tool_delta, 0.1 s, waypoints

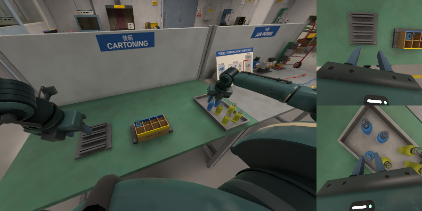R 342 409 518, 10 93 34, 96 -1 -27, 29. L -274 312 215, -5 94 34, 99 0 15, 50. Base. Head -23 41. Camera 497, 0 66 75, 100 0 0

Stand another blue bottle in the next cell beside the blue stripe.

R500500500501499499471 L500500499 B500501500 E500500
